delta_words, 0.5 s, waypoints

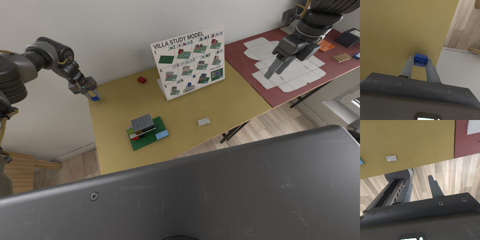R 328 308 346, -1 100 -1, 90 1 44, 42. L -496 580 451, -1 100 0, -93 0 -37, 31. Camera 622, 0 89 46, 100 0 0

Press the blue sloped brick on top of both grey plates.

R near 1 tipaway 0 L right 65 up 59 near 33 tipnear 1 cw 39 close 15
